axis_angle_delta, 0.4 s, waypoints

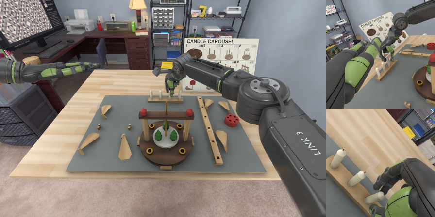R 709 -34 74, -1 -1 -100, 97 25 -1, 24, tips 15 27 124, 24 66 125, 6 66 125, -10 41 66, -21 39 60. L 475 269 239, -2 -56 -83, -71 59 -38, 29, tips 56 -104 74, 27 -143 97, 4 -153 102, -18 -145 97, -40 -123 85. Base. Head 0 42. Camera 108 3 500, 74 0 -67, 0 -100 0

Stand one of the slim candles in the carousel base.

right position: 0.0 0.0 0.0; gripper: 1.5; thumb: 0.0 0.4 0.0; index: 0.0 -0.5 0.0; middle: 0.0 -0.5 0.0; ring: 0.0 0.0 0.0; little: 0.0 0.0 0.0
left position: 0.0 0.0 0.0; gripper: 3.0; thumb: 0.1 0.0 0.0; index: -0.1 -0.1 0.0; middle: 0.0 0.0 0.0; ring: 0.1 0.0 0.0
base: 0.0 0.0 0.0
